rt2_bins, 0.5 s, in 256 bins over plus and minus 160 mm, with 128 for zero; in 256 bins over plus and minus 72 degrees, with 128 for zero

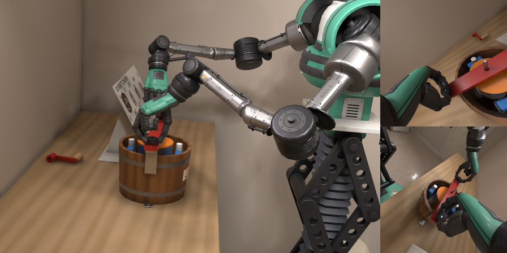R 505 -124 211, 0 -2 -100, -10 99 -2, 23, tips 14 28 124, 24 66 125, 7 67 125, -10 40 63, -21 39 57. L 505 123 209, 0 0 -100, -100 -4 0, 25, tips 16 -26 124, 23 -66 125, 6 -66 124, -10 -40 63, -21 -39 57. Base. Camera 396 1422 645, 1 -96 -29, -100 -3 8

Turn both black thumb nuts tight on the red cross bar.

0 128 128 129 128 128 26 232 129 129 128 128 127 128 127 127 128 127 128 125 128 128 126 129 128 129 128 127 26 233 129 122 126 127 133 126 128 132 127 128 127 124 128 128 126 128 128 128
